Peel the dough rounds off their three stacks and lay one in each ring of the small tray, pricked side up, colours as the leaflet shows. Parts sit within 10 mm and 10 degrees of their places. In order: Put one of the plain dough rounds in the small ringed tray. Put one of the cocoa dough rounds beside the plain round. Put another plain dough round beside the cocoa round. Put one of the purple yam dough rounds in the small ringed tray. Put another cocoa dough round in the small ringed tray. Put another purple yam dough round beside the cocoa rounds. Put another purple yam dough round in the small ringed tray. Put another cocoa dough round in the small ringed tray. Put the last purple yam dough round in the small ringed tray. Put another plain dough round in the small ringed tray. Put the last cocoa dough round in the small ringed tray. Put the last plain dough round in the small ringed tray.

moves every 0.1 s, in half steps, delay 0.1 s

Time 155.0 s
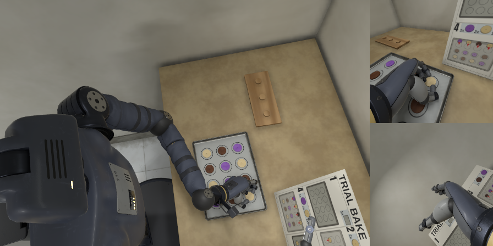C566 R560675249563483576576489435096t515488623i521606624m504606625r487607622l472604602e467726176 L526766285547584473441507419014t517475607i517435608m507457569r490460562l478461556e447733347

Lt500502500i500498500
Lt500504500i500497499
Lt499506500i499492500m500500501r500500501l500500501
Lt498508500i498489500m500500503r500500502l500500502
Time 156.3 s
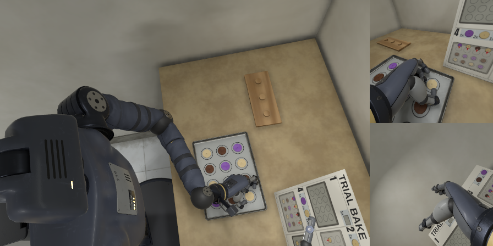C566 R560675249562483576576489435096t515488623i521606624m504606625r487607622l472604602e467725176 L525759287548584473441507419029t516484607i516422608m506457574r490460566l479461559e448732349

L475432544e495488544
L466434558e486488555
L463440565e479486561
L461448569e473484564
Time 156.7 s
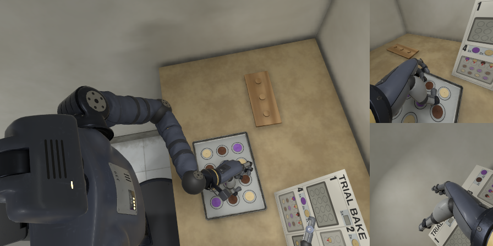C566 R560675249562483576576489435096t515488623i521606624m504606625r487607622l472604602e467726176 L518745299547584473441507419029t516484607i516422608m506457574r490460566l479461559e445729361

L463456569e469480564
L465464562e470480558
L470474550e472482548
L477482538
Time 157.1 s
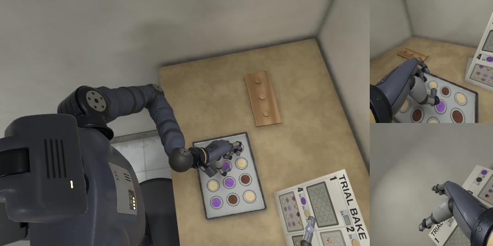C566 R560675249562483576576489435096t515488623i521606624m504606625r487607622l472604602e467725176 L511737311548584473441507419029t516484607i516422608m506457574r490460566l479461559e440726371

L486488527
L493494516
L498498506
hold
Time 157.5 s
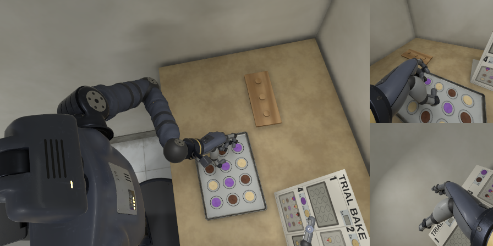C566 R560675249562483576576489435096t515488623i521606624m504606625r487607622l472604602e467725176 L508735316547584473441507419029t516484607i516422608m506457574r490460566l479461559e436723377

hold
hold
hold
hold
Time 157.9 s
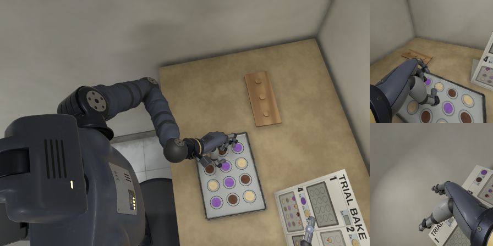C566 R560675249563483576576489435096t515488623i521606624m504606625r487607622l472604602e467725176 L508735316547584473441507419029t516484607i516422608m506457574r490460566l479461559e436723377

hold
hold
hold
hold
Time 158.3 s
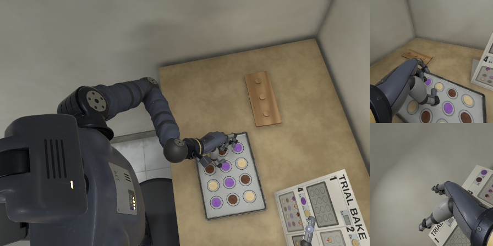C566 R560675249563483576576489435096t515488623i521606624m504606625r487607622l472604602e467725176 L508735316547584473441507419029t516484607i516422608m506457574r490460566l479461559e436723377

done
